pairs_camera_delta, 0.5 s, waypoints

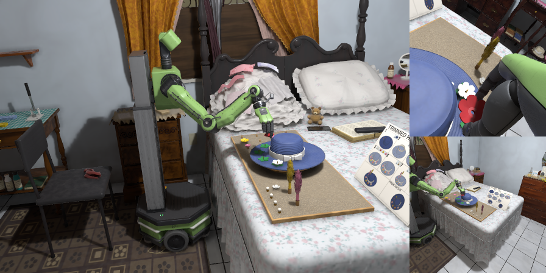R 322 -11 1815, 17 91 37, 17 35 -92, 24, tips 15 17 125, 15 68 125, 7 44 69, -10 42 61. Base. Camera 872, -7 -93 -36

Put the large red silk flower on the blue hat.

position x=-30 y=+79 z=-4 rotation rx=+1.2 ry=+14.6 rz=+5.8 grip=-15 thumb thumb_x=+0 thumb_y=+4 thumb_z=+0 index index_x=+0 index_y=-4 index_z=+0 middle middle_x=+0 middle_y=+0 middle_z=+0 ring ring_x=+0 ring_y=+0 ring_z=+0 | base forward=+0 left=+0 turn_left=+0.0
